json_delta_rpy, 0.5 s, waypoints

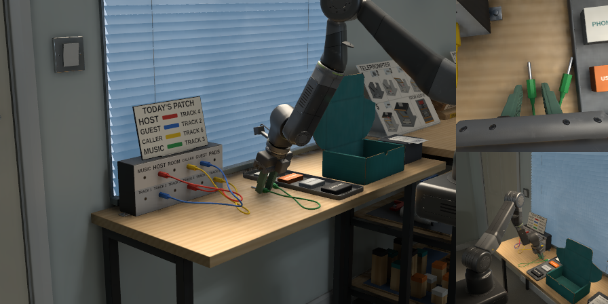R 635 175 16, 37 2 -93, 6 -100 0, 31. Base. Camera -649 1479 552, 72 -65 -23, -67 -74 -1

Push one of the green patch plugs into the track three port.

{"arm": {"position": {"x": 1.2, "y": 0.0, "z": -1.1}, "rotation": {"roll": 0.4, "pitch": -0.3, "yaw": 0.0}, "grip": 0.00}, "base": {"forward": -0.1, "left": -0.1, "turn_left": 0.0}}
